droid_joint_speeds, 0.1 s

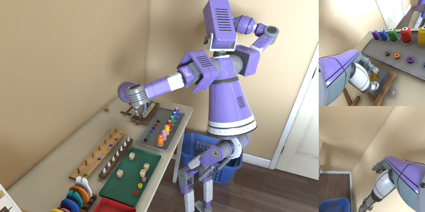R joints 23 114 17 111 102 -64 29, 452 -355 441, 0 0 -100, 100 0 0, 96, tips 15 -12 123, 21 106 124, 4 106 125, -13 107 122. L joints 53 72 -53 98 109 -59 -77, 385 297 67, 0 0 -100, -10 99 0, 20, tips 17 -29 124, 24 -64 125, 6 -63 125, -10 -42 56. Torso joints 463. Base. Camera -760 1061 893, 68 -55 -48, -59 -80 8

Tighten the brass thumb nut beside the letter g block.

[0.01, -0.01, 0.00, 0.00, 0.00, 0.00, 0.00, 0.00, 0.000, 0.000, 0.000, 0.000, 0.000, 0.000, 0.000, 0.000, 0.000, 0.000, 0.000, 0.000, 0.17, -0.21, 0.00, -0.23, -0.03, -0.57, -0.52, 0.95, 0.000, 0.000, 0.000, 0.000, 0.000, 0.000, 0.000, 0.000, 0.000, 0.000, 0.000, 0.000, 0.000, 0.000, 0.000, 0.00]
